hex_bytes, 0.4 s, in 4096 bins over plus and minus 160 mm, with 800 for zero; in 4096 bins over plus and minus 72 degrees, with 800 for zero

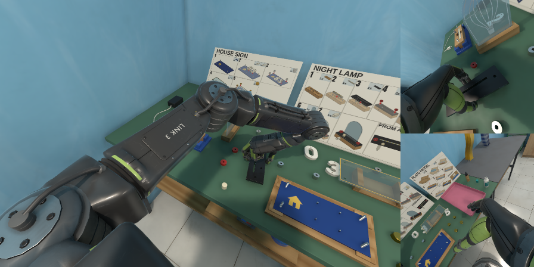R 472 201 -76, -6 65 76, 95 28 -17, 96, tips 15 -12 123, 21 106 124, 4 106 125, -13 107 122, -28 104 102. L 207 491 421, -2 100 0, 94 2 -34, 52, tips 15 -9 124, 23 -75 125, 7 -76 125, -10 -42 56, -22 -42 51. Base. Head 39 41. Camera 1306, 0 66 75, 100 0 0

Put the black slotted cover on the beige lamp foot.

8017FF8018008008000008008008008008008008008008008008008008008008008227194D77FE7F896C9E3800800800800800800800800800800800800800800800800800800800800
